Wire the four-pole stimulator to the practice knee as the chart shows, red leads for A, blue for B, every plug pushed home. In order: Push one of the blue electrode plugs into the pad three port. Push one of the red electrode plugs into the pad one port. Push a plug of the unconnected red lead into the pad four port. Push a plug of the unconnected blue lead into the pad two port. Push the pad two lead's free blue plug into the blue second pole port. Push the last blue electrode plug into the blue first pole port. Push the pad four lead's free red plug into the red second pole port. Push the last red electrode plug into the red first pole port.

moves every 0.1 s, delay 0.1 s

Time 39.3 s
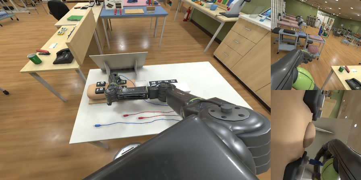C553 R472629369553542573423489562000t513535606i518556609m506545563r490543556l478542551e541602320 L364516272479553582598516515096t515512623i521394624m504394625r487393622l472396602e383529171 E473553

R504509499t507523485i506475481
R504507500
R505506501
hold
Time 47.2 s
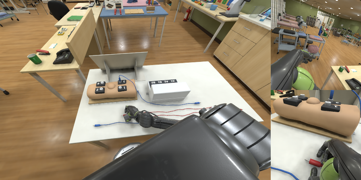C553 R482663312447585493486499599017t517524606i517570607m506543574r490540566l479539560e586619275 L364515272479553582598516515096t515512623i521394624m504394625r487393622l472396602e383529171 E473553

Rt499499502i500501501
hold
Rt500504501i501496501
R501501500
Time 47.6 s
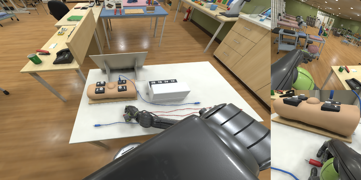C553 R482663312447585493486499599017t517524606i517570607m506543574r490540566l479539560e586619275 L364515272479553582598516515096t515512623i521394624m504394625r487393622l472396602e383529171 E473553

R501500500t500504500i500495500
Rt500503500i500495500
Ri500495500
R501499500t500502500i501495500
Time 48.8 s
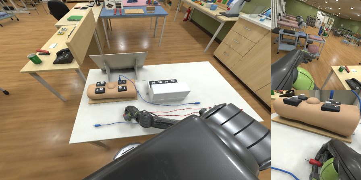C553 R482663312448585493486500599002t518533606i519556608m506543572r490540564l479539558e586619275 L364515272479553582598516515096t515512623i521394624m504394625r487393622l472396602e383529171 E473553

Rm500500497r500500497
Rm500500497r500500497l500500498
Rm500500497r500500497l500500498
Rt502513493i503487492m500500497r500500497l500500498
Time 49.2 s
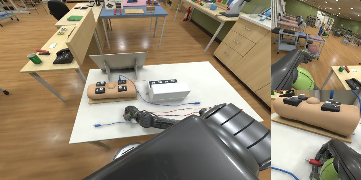C553 R482663312448585493486499599001t518534606i519556608m507543569r491540561l479539555e586619275 L364515272479553582598516515096t515512623i521394624m504394625r487393622l472396602e383529171 E473553

R501498501t502516491i504484490m500500497l500501498
R501496500m500500497r499501498l500501498
R501492500m500501498
R501487500i504484489m500501498r500501498l500501499e501497507
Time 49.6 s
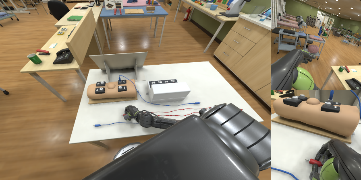C553 R482662312448585493486499599001t518534606i518556608m507543565r490540558l479540552e586619275 L364515272479553582598516515096t515512623i521394624m504394625r487393622l472396602e383529171 E473553

R500481500
R500477501
R501476504504497496500m500501499r499501499l500501499
R502477507509494490500
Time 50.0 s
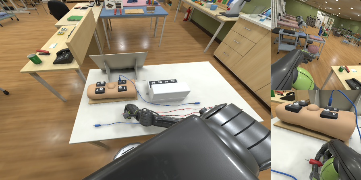C553 R482653312448585494486499599001t518534606i518556608m507544563r490541557l478541552e586617279 L364515272479553582598516515096t515512623i521394624m504394625r487393622l472396602e383529171 E473553

R503478513513492486500
R504479519516491483500r500502499
R505482523517491481500
R505483523518491480500e487494526
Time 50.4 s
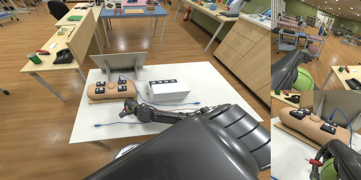C553 R484645319469595508473483595002t518534606i518556608m507545562r490543556l478542551e581616289 L364515272479553582598516515096t515512623i521394624m504394625r487393622l472396602e383529171 E473553

R504484523517492480500e485494525
R503485523517492480500e483495523
R501484521516493479500e480496521
R500482521516494478500e477496521
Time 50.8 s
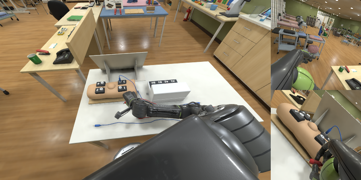C553 R487639330496595531454471584002t518534606i518556608m507545562r490543555l478542551e574614299 L364515272479553582598516515096t515512623i521394624m504394625r487393622l472396602e383529171 E473553

R498479521515495478500e475494522
R498478521514495477500
R497475522513495476500
R496473522511496476500
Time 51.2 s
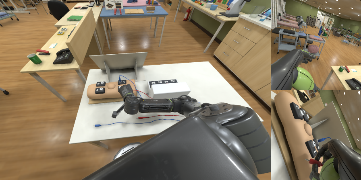C553 R487631338520585549440471575002t518534606i518556608m507545562r490543555l478542551e566612306 L364516272479553582598516515096t515512623i521394624m504394625r487393622l472396602e383529171 E473553

R495470523510496476500
R495469523509496476500
R496471521508496477500
R497477518506497479500
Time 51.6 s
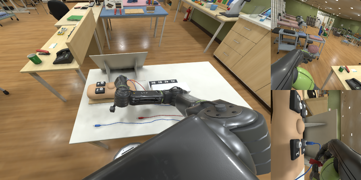C553 R485616350547561564426486566002t518534606i518556608m507545562r490543555l478542551e553604318 L364516272479553582598516515096t515512623i521394624m504394625r487393622l472396602e383529171 E473553

R498488513505497483500e487485513
R499497507504497488500
hold
hold
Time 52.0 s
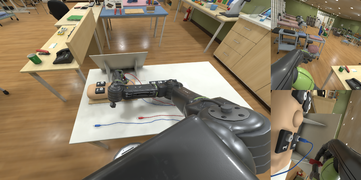C553 R484612355556544570422500563002t518534606i518556608m507545562r490543555l478542551e549599321 L364516272479553582598516515096t515512623i521394624m504394625r487393622l472396602e383529171 E473553

R501499500500500500500
hold
hold
hold
hold
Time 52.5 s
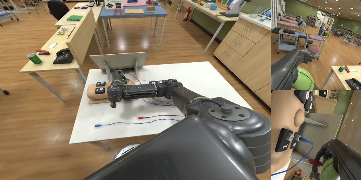C553 R484612356556544570422500563002t518534606i518556608m507545562r490543555l478542551e549599321 L364516272479553582598516515096t515512623i521394624m504394625r487393622l472396602e383529171 E473553

R502499499
R503499498
hold
hold
R501499500
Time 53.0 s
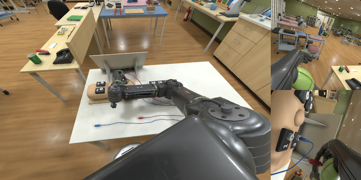C553 R484612355556544570422500563002t518534606i518556608m507545562r490543555l478542551e549599321 L364516272479553582598516515096t515512623i521394624m504394625r487393622l472396602e383529171 E473553

hold
hold
R492508498
R483516497
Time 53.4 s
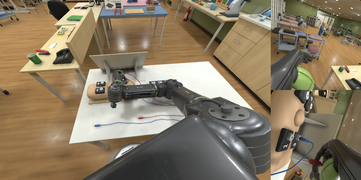C553 R483613355556544570422500563002t518534606i518556608m507545562r490543555l478542551e548600321 L364515272479553582598516515096t515512623i521394624m504394625r487393622l472396602e383529171 E473553

R479519496
R480518497
R487516498501500500500
R494514499
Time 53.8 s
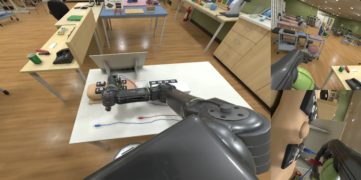C553 R475621354557543570422500563002t518534606i518556608m507545562r490543555l478542551e541603318 L364516272479553582598516515096t515512623i521394624m504394625r487393622l472396602e383529171 E473553

R499508499
hold
hold
hold
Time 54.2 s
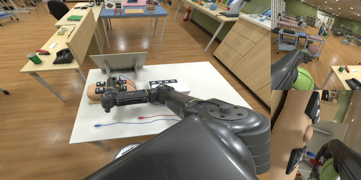C553 R474624354557543570422499563002t518534606i518556608m507545562r490543555l478542551e540604317 L364515272479553582598516515096t515512623i521394624m504394625r487393622l472396602e383529171 E473553

hold
R501502501
R500504503
R500504502
R501503500
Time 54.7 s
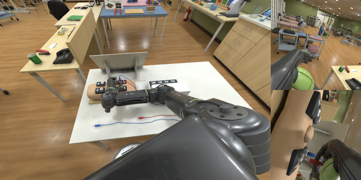C553 R474625355557543570422499563002t518534606i518556608m507545562r490543555l478542551e540604317 L364516272479553582598516515096t515512623i521394624m504394625r487393622l472396602e383529171 E473553

R501503499
R501503500
R501503500
R502502499
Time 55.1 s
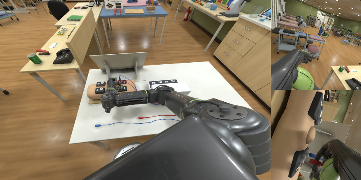C553 R474626355557543570422499563002t518534606i518556608m507545562r490543555l478542551e540605316 L364516272479553582598516515096t515512623i521394624m504394625r487393622l472396602e383529171 E473553

R502502499
hold
hold
hold
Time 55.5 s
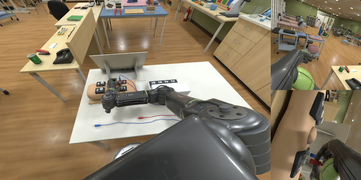C553 R474627355556543570422499563002t517534606i518556608m507545562r490543555l478542551e540605316 L364516272479553582598516515096t515512623i521394624m504394625r487393622l472396602e383529171 E473553

R502500500t503521487i505479484
R502501499t503522486i505478483
R503503499t503523485i505477482
R503505498
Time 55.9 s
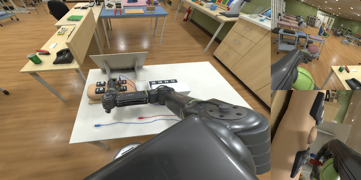C553 R474628355556543570422499563001t517535606i519556608m507545562r490543555l478542551e541605316 L364516272479553582598516515096t515512623i521394624m504394625r487393622l472396602e383529171 E473553

R503507498
R503506498
R503506497
R503506497
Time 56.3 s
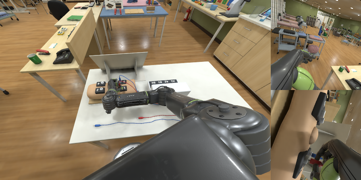C553 R474629355556543571422498563001t517535606i519557608m507545562r490543555l478542551e541606316 L364516272479553582598516515096t515512623i521394624m504394625r487393622l472396602e383529171 E473553

hold
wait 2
R503506497
R503507496
R504508496
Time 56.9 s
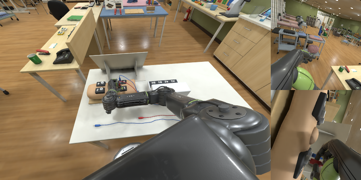C553 R474629355556543571422498563001t516535606i518557609m507545562r490543555l478542551e541606316 L364516273479553582598516515096t515512623i521394624m504394625r487393622l472396602e383529171 E473553

R504508496
R504509496
hold
R504509496
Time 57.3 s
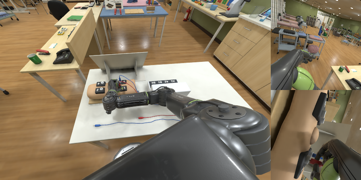C553 R474630354556543571422498563001t516536606i518557609m507545562r490543555l478542551e541606315 L364516273479553582598516515096t515512623i521394624m504394625r487393622l472396602e383529171 E473553

hold
hold
hold
R502502498e499498502
R501498499e498496503
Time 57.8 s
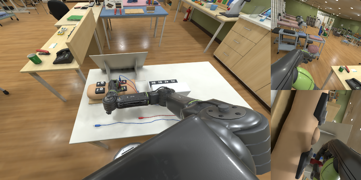C553 R474630354556543571422498563001t516535606i518557609m507545562r490543555l478542551e541606316 L364516272479553582598516515096t515512623i521394624m504394625r487393622l472396602e383529171 E473553

R501497499
hold
R501500498
R502503497
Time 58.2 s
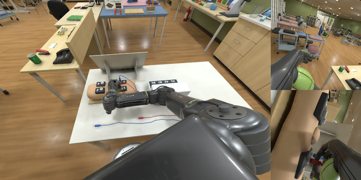C553 R474630354556543570422499563001t518535606i519557609m507545562r490543555l478542551e541606316 L364516272479553582598516515096t515512623i521394624m504394625r487393622l472396602e383529170 E473553

R502505497
R503506497
hold
hold
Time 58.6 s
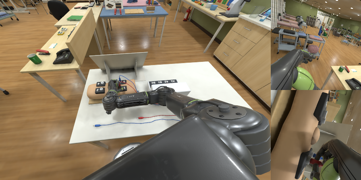C553 R474630355556543571422498563001t517535606i518557609m507545562r490543555l478542551e541606316 L364516272479553582598516515096t515512623i521394624m504394625r487393622l472396602e383529171 E473553

R503504497t502512493i503487492
R503503497t501500500i500499500
R502501497t500498500i500502500
R502500497t500495500i500504500
R501497497t499490500i499510499m500499503r500499502l500499501
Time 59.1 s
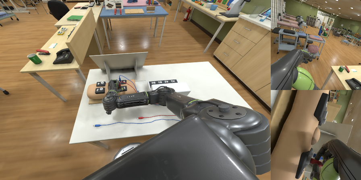C553 R474630354556544570422499563003t517534606i518559609m507545562r490543555l478542551e541606316 L364516272479553582598516515096t515512623i521394624m504394625r487393622l472396602e383529171 E473553

R500494496t500490500i499513498m500499506r500496504l501497503
R496489494i499510498m500500507r500499505l500499504
R494485490500500502500i499503499m500500506r500499503l500499503
R497486485499501508500i500499500m500500505r500500506l500501504
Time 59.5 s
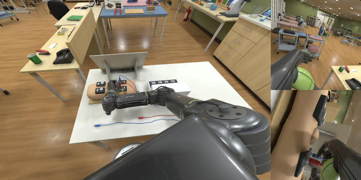C553 R473628352556544570422499563020t517523606i517572607m507544569r490541560l478540554e539606315 L364516272479553582598516515096t515512623i521394624m504394625r487393622l472396602e383529171 E473553

R504491480499502516500t500500501m500499504l501499504
R513504474498503524500r500500504l501499504
R521517470496503530500m500500502r500500502e536518483
R526524473494502532500
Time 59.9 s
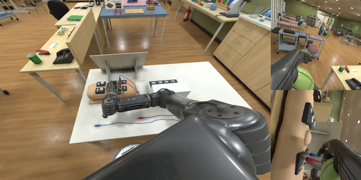C553 R475627342543560567427480565019t517523607i517571607m507543573r490541565l479539559e548611310 L364516272479553582598516515096t515512623i521394624m504394625r487393622l472396602e383529171 E473553

R529525478492502532500
R532523483489502531500
R535520486486502531500e565490482
R538515487484503530500e566479486
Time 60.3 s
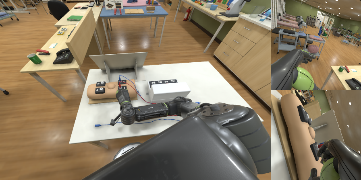C553 R486638332511582556444459572019t517523607i517570607m507544574r490540566l479539559e574612301 L364515272479553582598516515096t515512623i521394624m504394625r487393622l472396602e383529171 E473553

R540511486481504528500
R541509483479505525500
R541507479477507523500
R540507474477509521500
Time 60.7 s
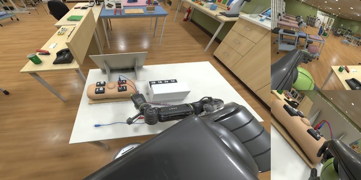C553 R501643324478593530465464586019t517523607i517570607m507544574r490540566l479539559e600597295 L364515272479553582598516515096t515512623i521394624m504394625r487393622l472396602e383529171 E473553

R539509470477509519500e538451491
R534512467479510516500
R526514468481510513500
R515516476485508511500
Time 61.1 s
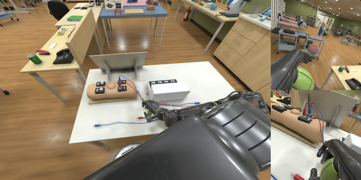C553 R514647312457590507482484597019t517523607i517570607m507544574r490540566l479539559e611583292 L364515272479553582598516515096t515512623i521394624m504394625r487393622l472396602e382529171 E473553

R506515487490506507500
R501509495494503504500
R500502499
R501500500
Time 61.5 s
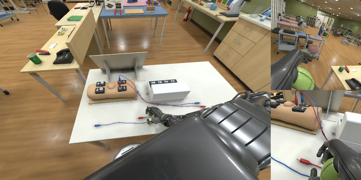C553 R518652304447585496492499600019t517523607i517570607m507544574r490540566l479539559e614580289 L364515272479553582598516515096t515512623i521394624m504394625r487393622l472396602e382529171 E473553

hold
R499501501
R493506502
R487511504500501500500
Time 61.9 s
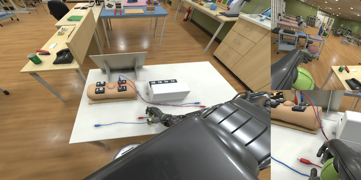C553 R517653304447585496492500600019t517523607i517570607m507544574r490540566l479539559e614580289 L364515272479553582598516515096t515512623i521394624m504394625r487393622l472396602e382529171 E473553

R483514506
R482516506
R486515503
R491513500
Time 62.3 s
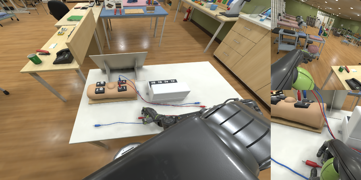C553 R510660306447585496492500600019t517523607i517570607m507544574r490540566l479539559e608593287 L364515272479553582598516515096t515512623i521394624m504394625r487393622l472396602e383529171 E473553

R495511500
R497509500
hold
R500504500
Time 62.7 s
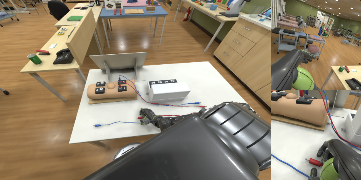C553 R508663307447585496492500600019t518523606i517570607m507544574r490540566l479539559e606596287 L364515272479553582598516515096t515512623i521394624m504394625r487393622l472396602e382529171 E473553

Rt499500501
hold
Rt499505501i500496501
R500502500
R500500500i500496501
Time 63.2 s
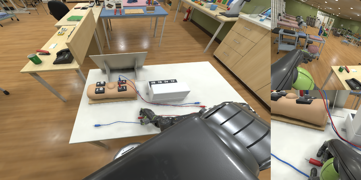C553 R508663307447585496492500600017t518525606i517568607m507544574r490540566l479539559e606596287 L364515272479553582598516515096t515512623i521394624m504394625r487393622l472396602e382529171 E473553

Rt500503500i501495500
Rt500502500i501495500
R501500501t500502500i501495500
Rt499503500i500495500
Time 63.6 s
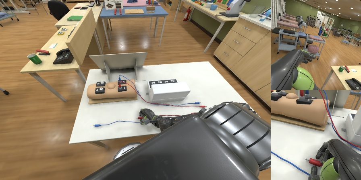C553 R508663306447585496492500600011t518528606i518563608m507544574r490540566l479539559e606596286 L364515272479553582598516515096t515512623i521394624m504394625r487393622l472396602e383529171 E473553

Rt499504500i500495500
Ri500495500
Rt500504500i501495500
Rt500501499i501498499
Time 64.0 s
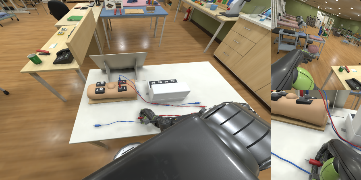C553 R508663306447585496492500600004t518531607i518557608m507544574r490540566l479539559e606596286 L364515272479553582598516515096t515512623i521394624m504394625r487393622l472396602e383529171 E473553

Rt500506497i501493496m500500498r500500498l500501499
Rt501511494i502489493m500500497r500500497l501500497
Rt500507497i501493496m500500497
Rt500505498i501494497m500500497r500500497l501501497
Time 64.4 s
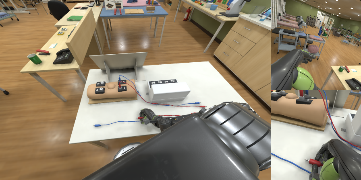C553 R508663306447585496492500600002t518533606i519556608m507544572r490540564l479539557e606596286 L364515272479553582598516515096t515512623i521394624m504394625r487393622l472396602e383529171 E473553

Rm500500497r500500497l501500497
Rm500500497l500500498
Rm500500497r500500497l500500498
hold
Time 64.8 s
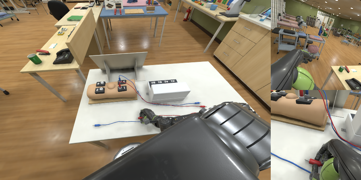C553 R508663306447585496492500600002t518533606i518556608m507544568r490540560l479540554e606596286 L364515272479553582598516515096t515512623i521394624m504394625r487393622l472396602e382529171 E473553

R500500500m500500497r500501497l500501498
R499500501e498500504
Rm500500497l500501498
Rm500500497r499501498
hold
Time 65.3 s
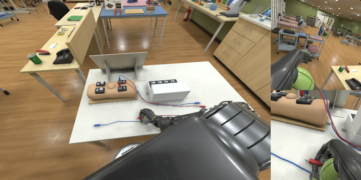C553 R508663307447585496493500600002t518533606i518557608m507544564r490541557l478541552e606596287 L364515272479553582598516515096t515512623i521394624m504394625r487393622l472396602e382529171 E473553

Rm500501499r500501499l500501499
Rt501507497i502491496r500502499l500501500
R500498500t501508496
R500494500
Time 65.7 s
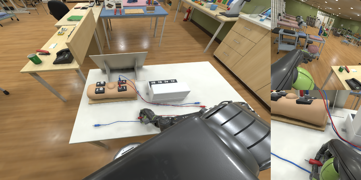C553 R508663307447585496492500600002t518533606i519556609m507545563r490543556l478542551e606595287 L364515272479553582598516515096t515512623i521394624m504394625r487393622l472396602e382529171 E473553

R500490500i501491495
R500484500
R500478500
R496475502501498498500
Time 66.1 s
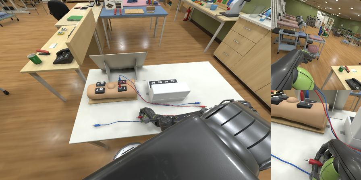C553 R508658306447585496493500600002t518534606i519556609m507545563r490543556l478542551e607594288 L364515272479553582598516515096t515512623i521394624m504394625r487393622l472396602e383529171 E473553

R488476504504493495500
R475476506507489492500
R461473508509486490500
R452472507510484489500e456530525
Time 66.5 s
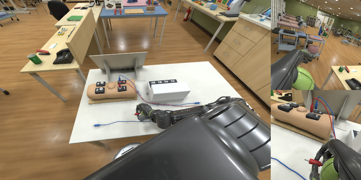C553 R500647309455589498481493598002t518534606i519556609m507545563r490543556l478542551e604595292 L364515272479553582598516515096t515512623i521394624m504394625r487393622l472396602e382529171 E473553

R449473505511484489500e446529527
R449473502512484489500e441525526
R451474500513484489500e438519524
R453474498514484489500e436512523
